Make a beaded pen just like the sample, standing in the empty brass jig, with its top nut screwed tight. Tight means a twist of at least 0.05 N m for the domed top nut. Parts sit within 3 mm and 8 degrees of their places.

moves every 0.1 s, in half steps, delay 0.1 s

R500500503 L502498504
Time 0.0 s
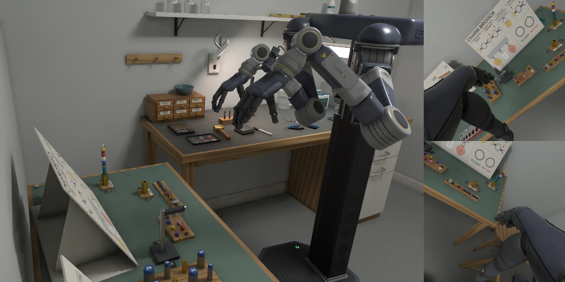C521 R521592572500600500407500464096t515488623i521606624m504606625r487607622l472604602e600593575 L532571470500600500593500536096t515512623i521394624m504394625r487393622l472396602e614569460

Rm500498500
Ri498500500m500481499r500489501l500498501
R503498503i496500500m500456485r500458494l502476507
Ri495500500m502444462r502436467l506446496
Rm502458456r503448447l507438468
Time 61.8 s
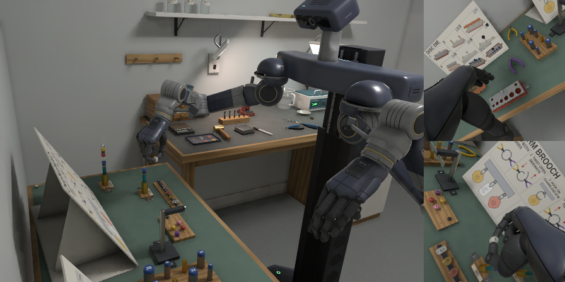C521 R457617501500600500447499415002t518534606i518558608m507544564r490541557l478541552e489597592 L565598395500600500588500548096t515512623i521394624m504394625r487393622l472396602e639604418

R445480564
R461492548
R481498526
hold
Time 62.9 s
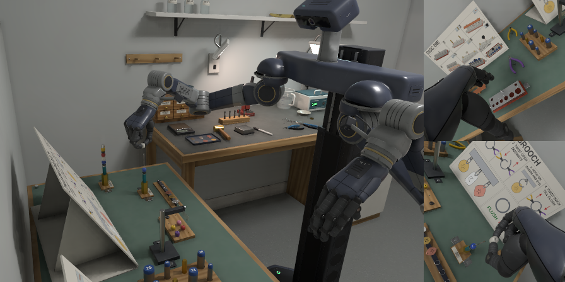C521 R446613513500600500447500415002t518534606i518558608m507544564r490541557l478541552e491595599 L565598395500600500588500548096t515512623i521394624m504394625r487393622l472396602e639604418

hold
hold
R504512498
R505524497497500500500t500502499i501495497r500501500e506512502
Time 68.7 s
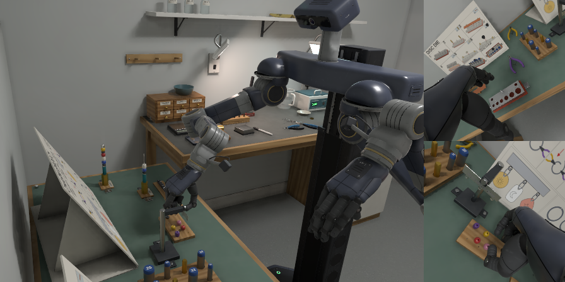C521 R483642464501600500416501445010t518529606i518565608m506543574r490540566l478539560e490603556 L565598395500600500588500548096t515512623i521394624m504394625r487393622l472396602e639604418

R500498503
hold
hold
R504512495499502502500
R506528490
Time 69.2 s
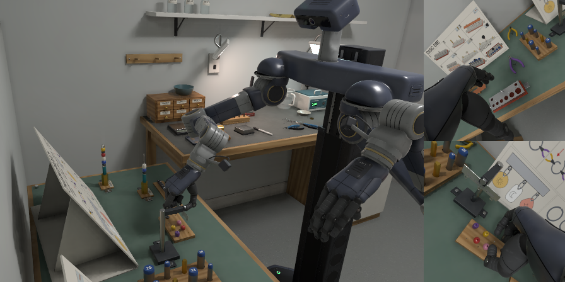C521 R483642464500600500416500445010t518529606i518565608m506543574r490540566l478539560e490603556 L565598395500600500588500548096t515512623i521394624m504394625r487393622l472396602e639604418

R508538488
R507538485
R505532491
R503522497
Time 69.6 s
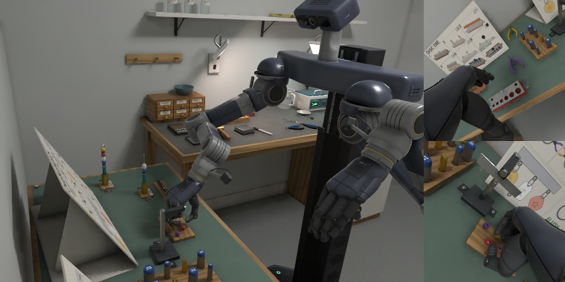C521 R484651461500600500416500446010t518529606i518565608m506543574r490540566l478539560e492606553 L565598395500600500588500548096t515512623i521394624m504394625r487393622l472396602e639604418

R502518501e501502498
R503514503
R500506503
hold
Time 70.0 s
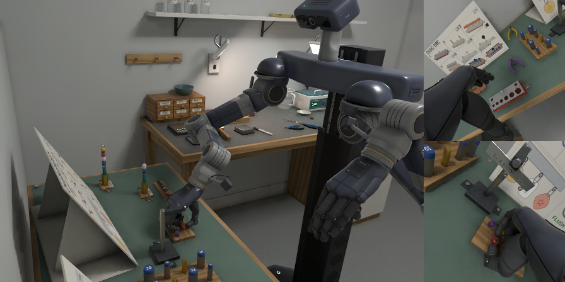C521 R484655460500600500416500446010t518529606i518565608m506543574r490540566l478539560e493607553 L565598395500600500588500548096t515512623i521394624m504394625r487393622l472396602e639604418

hold
Rt500504500i501496500
Rt500505500i501495500
hold
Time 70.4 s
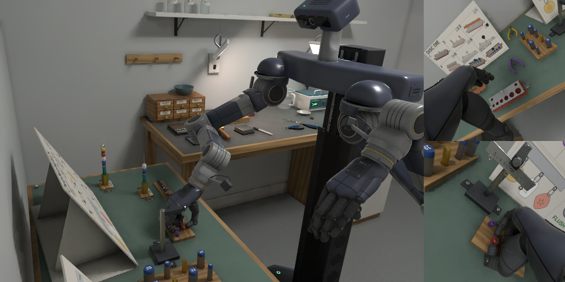C521 R484655460500600500416500446007t518531606i518563608m506543574r490540566l478539560e493608553 L565598395500600500588500548096t515512623i521394624m504394625r487393622l472396602e639604418

Ri500495500
Rt500499500i499500500
Rt500499499i500498499m500500499r500500499l500500499
Rt500501498i500497498m500500497r500500497l501500497
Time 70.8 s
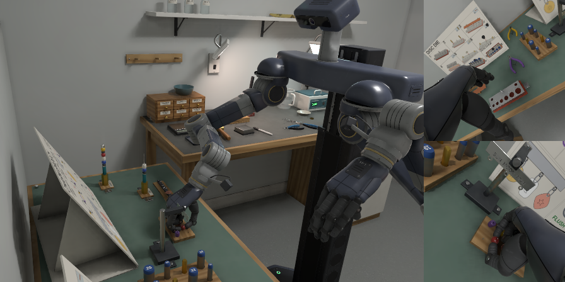C521 R484655460500600500416500446004t518533607i518560608m506543574r490540566l478539560e493608553 L565598395500600500588500548096t515512623i521394624m504394625r487393622l472396602e639604418

hold
Rt500504499i500496499m500500497r500500497
Rm500500497r500500497l501500497
Rm500500497
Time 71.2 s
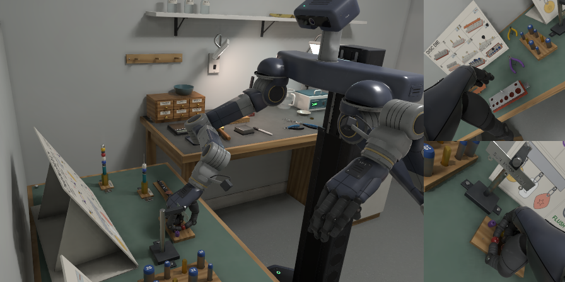C521 R484655460500600500416500446003t518533606i518558607m506544570r490540563l479539557e493608553 L565598395500600500588500548096t515512623i521394624m504394625r487393622l472396602e639604418

Ri501496499m500500497r500500497
Rt501504498m500500497l500501498
R500488503i501496498m500500497r500501498
R500474506
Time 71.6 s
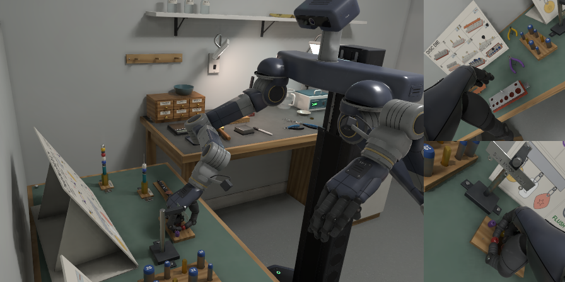C521 R484654460500600500416500446002t518534606i519558608m506544567r490540560l479540554e493608553 L565598395500600500588500548096t515512623i521394624m504394625r487393622l472396602e639604418

R494458516
R487448528m500501499r500501499l500501499
R475442544e481476534
R466438555e479474546
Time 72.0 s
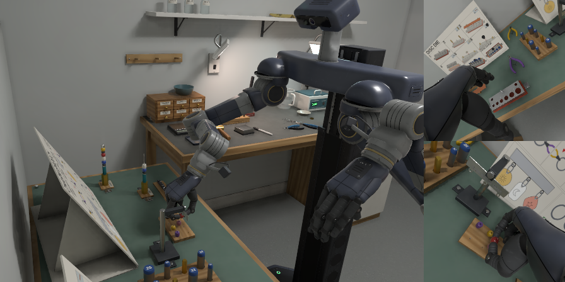C521 R482645464500600500416500446002t518534606i519558608m506544565r490541558l479541553e491605555 L565598395500600500588500548096t515512623i521394624m504394625r487393622l472396602e639604418

R459436560t500503499r499501499e483476551
R457434563e486476554
R455434564e487474555
R455438564e490474555
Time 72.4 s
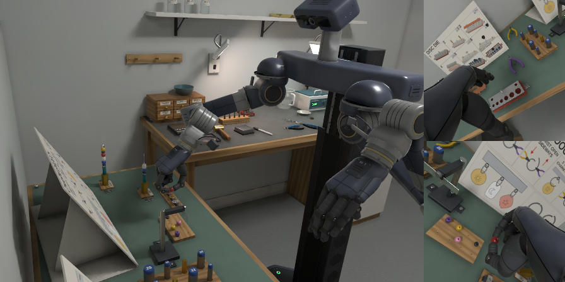C521 R473630478500600500416500446003t518534606i519558608m506545564r490542557l479541552e487600567 L565598395500600500588500548096t515512623i521394624m504394625r487393622l472396602e639604418

R453444567e494478556
R452450572e499480560
R449458575
R446464578
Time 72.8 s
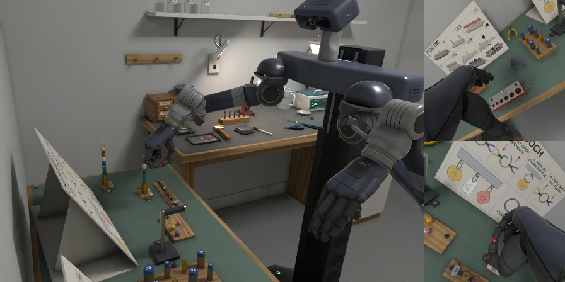C521 R462619493500600500416500446003t518534606i519558608m506545564r490542557l478541552e486595580 L565598395500600500588500548096t515512623i521394624m504394625r487393622l472396602e639604418

R445474579
R446482578e516498556
R457492563e513496543
R468496546
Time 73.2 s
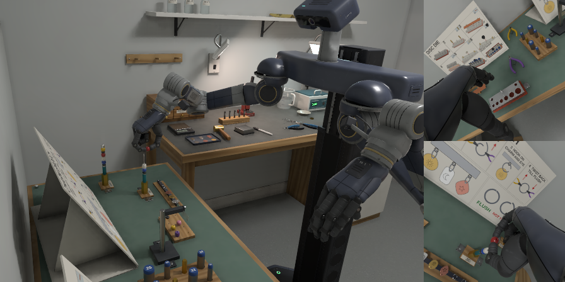C521 R450614510500600500416500446003t518534606i519558608m506545564r490542557l478541552e488594593 L565598395500600500588500548096t515512623i521394624m504394625r487393622l472396602e639604418

R483498525
hold
hold
hold
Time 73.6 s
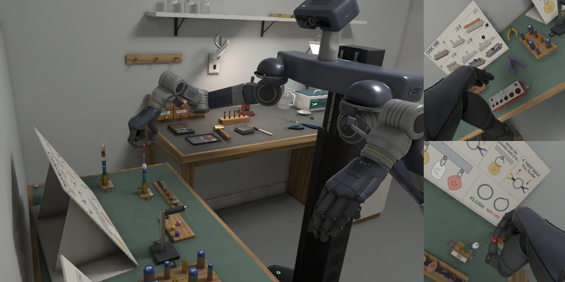C521 R447614514500600500416500446003t518534606i519558608m506545564r490542557l478541552e490594597 L565598395500600500588500548096t515512623i521394624m504394625r487393622l472396602e639604418

hold
hold
R503500500
hold
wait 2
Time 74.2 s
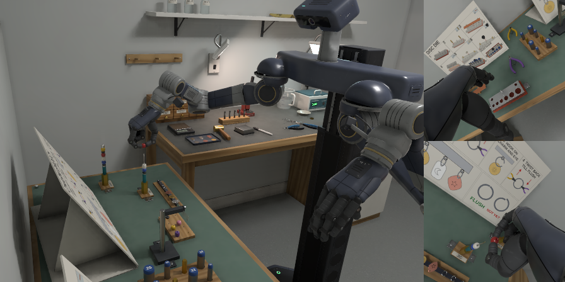C521 R447614514500600500416500446003t518534606i519558608m506545564r490542557l478541552e490594597 L565598395500600500588500548096t515512623i521394624m504394625r487393622l472396602e639604418

R502506501498502506500
R504512498494502513500
R504516498494500516500
R504516498495500515500
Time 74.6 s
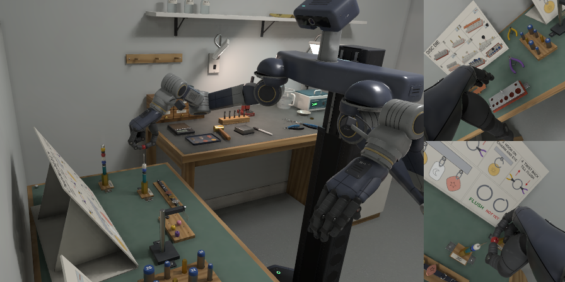C521 R447616513494600497416493447003t518534606i519558608m506545564r490542557l478541552e492598599 L565598395500600500588500548096t515512623i521394624m504394625r487393622l472396602e639604418

R504512498
R502510501
R502508501
R502508501
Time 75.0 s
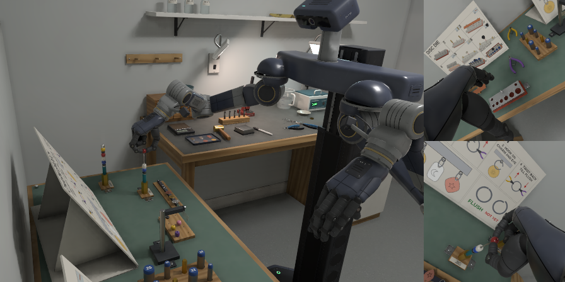C521 R447618512489599496416488447003t518534606i519558608m506545564r490542557l478541552e493600600 L565598395500600500588500548096t515512623i521394624m504394625r487393622l472396602e639604418

R502514501
R500522503
R500528503e509514508
R502532504e510514506
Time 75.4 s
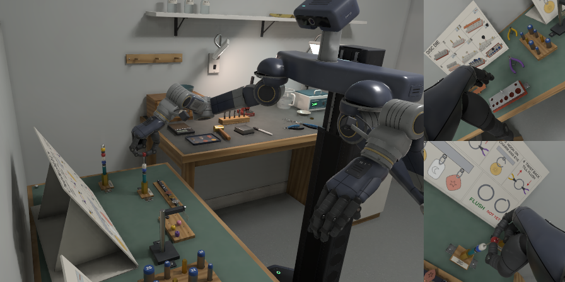C521 R447622512489599496416488447003t518534606i519558608m506545564r490542557l478541552e494602600 L565598395500600500588500548096t515512623i521394624m504394625r487393622l472396602e639604418

R502528504e509514505
R502520501
R502508501
R502502501
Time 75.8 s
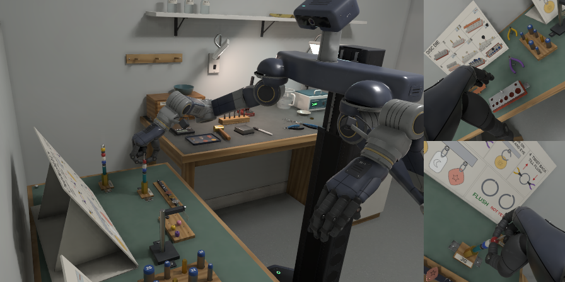C521 R447628513489599496416489447003t518534606i519558608m506545564r490542557l478541552e496605601 L565598395500600500588500548096t515512623i521394624m504394625r487393622l472396602e639604418

hold
hold
Rt500502499i500498499
Rt500500501i500499500
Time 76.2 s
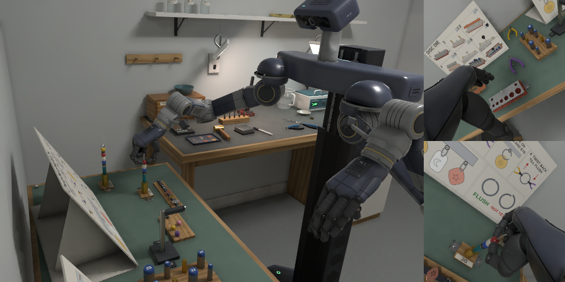C521 R447628513489599496416489447003t518534606i519558608m506545564r490542557l478541552e496605601 L565598395500600500588500548096t515512623i521394624m504394625r487393622l472396602e639604418

Rt500498500i500501500
Rt500497500i500503500
Rt500496500i500504500
Rt500495501i499506500m500499502r500500502l500500502
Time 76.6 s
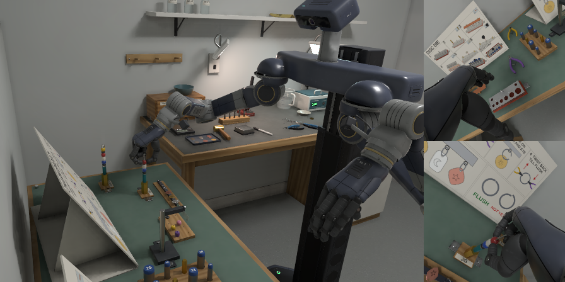C521 R447628513489599496416489447006t518531606i518560608m506545564r490542557l478541552e496605601 L565598395500600500588500548096t515512623i521394624m504394625r487393622l472396602e639604418

Rt500498500m500499505r500498503l500500503
Rm500500506r500499506l500499503
Rm500500506l500500503
Rm500500505r500500504l500500502
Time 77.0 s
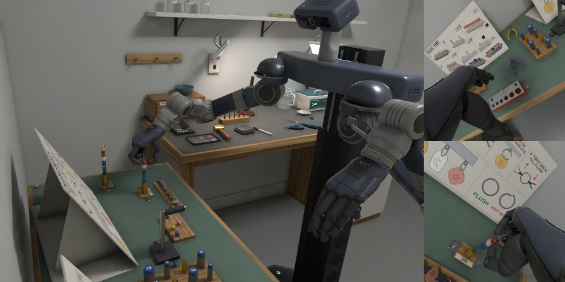C521 R447628513489599496416489447011t518528607i518565608m506544570r490540562l478540555e496605601 L565598395500600500588500548096t515512623i521394624m504394625r487393622l472396602e639604418

Rl500500502
Rm500500502r500500502
hold
R502486501l501500501
R502462501r500500501
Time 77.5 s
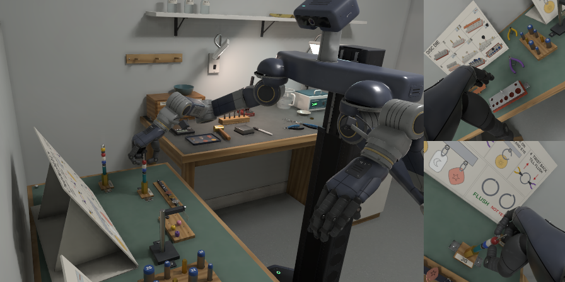C521 R447628513489599496416489447011t518528607i518565608m506543574r490540565l478540558e496605601 L565598395500600500588500548096t515512623i521394624m504394625r487393622l472396602e639604418

R502446501502498494500l501499501
R501440498506498484500
R514450478506488481500t500502499i500498499
R535472443505466488500t500504498i501496498m500500497r500500497l500500499e474468462
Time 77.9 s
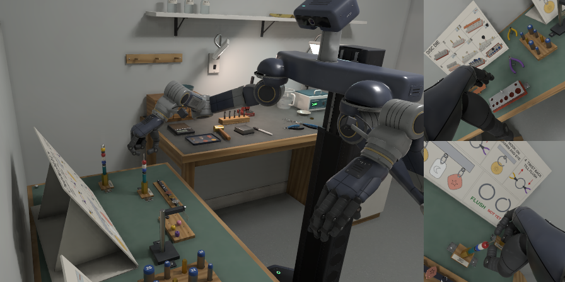C521 R447617512496600499417496445011t518528606i518565608m506543574r490540566l479540559e490596596 L565598395500600500588500548096t515512623i521394624m504394625r487393622l472396602e639604418

R547504424503456497500t500501499i500499499m500500501r500500499l500500501e483490459
R548536420500462500500t500500501i500500501m500500501r500500501e491514458
R547558424498464499500r500500502e498530459
R544568430498460499500r500500501e504534461
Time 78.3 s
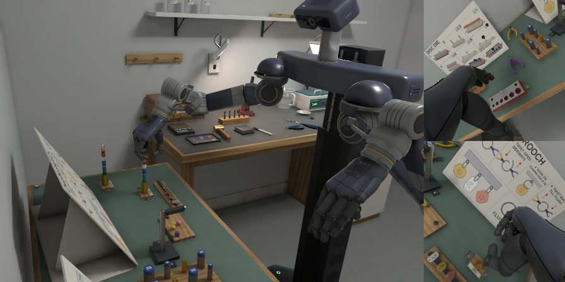C521 R456619497500600500434500425008t518530606i518564607m506543574r490540565l478540559e488596589 L565598395500600500588500548096t515512623i521394624m504394625r487393622l472396602e639604418

R540572435499460502500e506532463
R539574436499462502500
R535568443497468500500
R529556457497476500500
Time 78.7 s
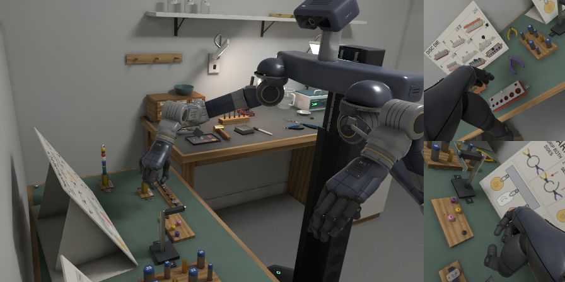C521 R465635481500600500459500409009t518530607i518564608m506543574r490540566l478540560e489603580 L565598395500600500588500548096t515512623i521394624m504394625r487393622l472396602e639604418

R518536473499486502500
R508514491500494500500
hold
hold
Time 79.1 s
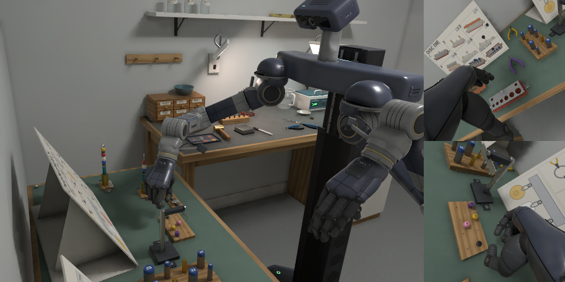C521 R469643474500600500471500404009t518530607i518564608m506543574r490540566l478540560e490606575 L565598395500600500588500548096t515512623i521394624m504394625r487393622l472396602e639604418

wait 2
R500498503
hold
R499498504
hold
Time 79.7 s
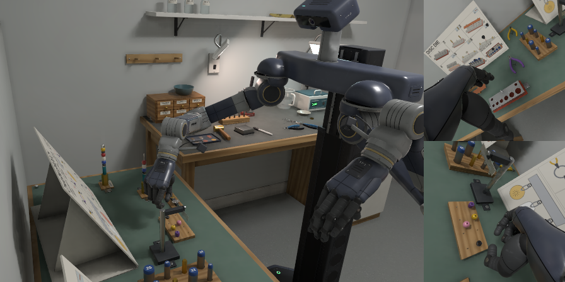C521 R469643475500600500471500404009t518530607i518564608m506543574r490540566l478540560e490606575 L565598395500600500588500548096t515512623i521394624m504394625r487393622l472396602e639604418

hold
hold
R508516499
R513536498
R511546499e510518501
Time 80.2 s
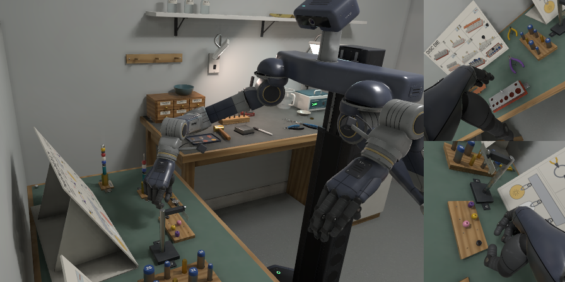C521 R470644475500600500471500404009t518530607i518564608m506543574r490540566l478540560e490607575 L565598395500600500588500548096t515512623i521394624m504394625r487393622l472396602e639604418

R508546499499500502500e510516501
R504536501
R503522503
R500510503
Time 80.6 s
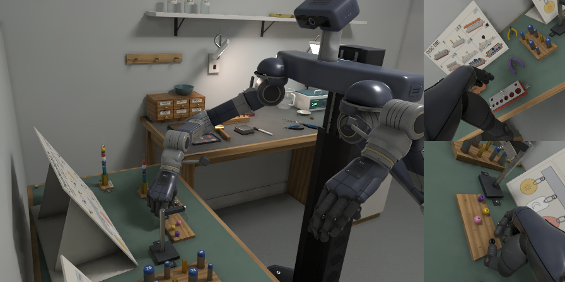C521 R471654474500600500471500404009t518530607i518564608m506543574r490540566l478540560e493611576 L565598395500600500588500548096t515512623i521394624m504394625r487393622l472396602e639604418

hold
hold
Rt499504500i500496500
Rt500505500
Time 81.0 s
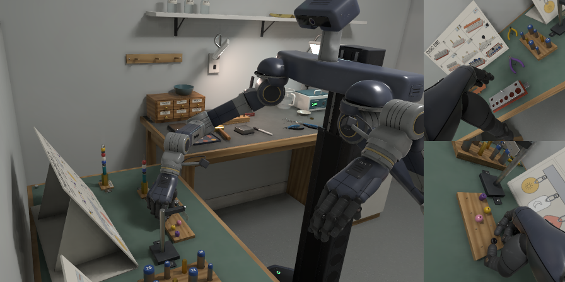C521 R471655474500600499471499404008t518530607i518564608m506543574r490540566l478540560e493612576 L565598395500600500588500548096t515512623i521394624m504394625r487393622l472396602e639604418

Ri501495500
Ri500495500
Ri500495500
Rt500502500i500495500
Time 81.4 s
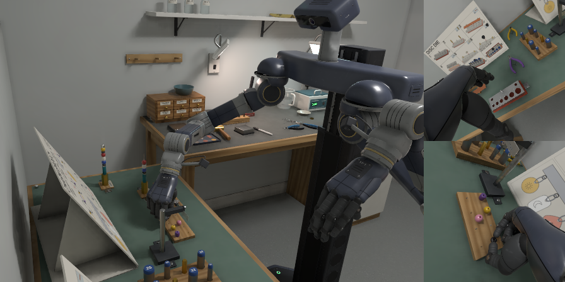C521 R471655474500600499471499404002t518534607i518559608m506543574r490540566l478540560e493612576 L565598395500600500588500548096t515512623i521394624m504394625r487393622l472396602e639604418

Rt500499499i500499499
Rt500501498i500498498m500500497r500500497l500500498
Rl501500497
Rt500503499i500496499m500500497r500500497
